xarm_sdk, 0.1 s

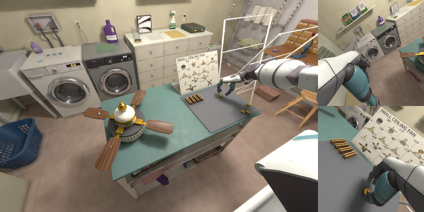R 613 -828 65, -1 0 -100, 95 33 -1, 36, tips 21 29 154, 34 86 155, 9 86 154. L 454 476 558, 0 0 -100, -100 0 0, 119, tips 21 14 152, 30 -130 154, 6 -130 154. Base. Head -25 46. Camera 149 -35 686, 63 -29 -72, -42 -91 0
right.set_servo_cartesian([612.9, -827.7, 65.4, -179.6, 0.0, 109.1])
right.set_gripper_position(258)
right.move_thumb(21.0, 29.5, 153.6)
right.move_index(33.9, 85.8, 154.6)
right.move_middle(9.2, 86.2, 154.3)
left.set_servo_cartesian([454.1, 476.4, 558.2, -179.8, 0.0, -90.0])
left.set_gripper_position(850)
left.move_thumb(21.4, 13.5, 151.9)
left.move_index(29.9, -129.6, 153.6)
left.move_middle(5.8, -130.1, 154.5)
base.move(0.0, 0.0, 0.0)
head.move(-25.1, 46.1)

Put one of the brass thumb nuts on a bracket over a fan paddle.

right.set_servo_cartesian([611.9, -830.5, 51.4, -180.2, 0.3, 110.1])
right.move_thumb(20.9, 29.3, 153.6)
right.move_index(33.8, 85.4, 154.6)
right.move_middle(9.2, 85.4, 154.3)
left.set_servo_cartesian([454.3, 477.0, 557.9, -179.8, 0.0, -90.0])
head.move(-25.0, 46.1)
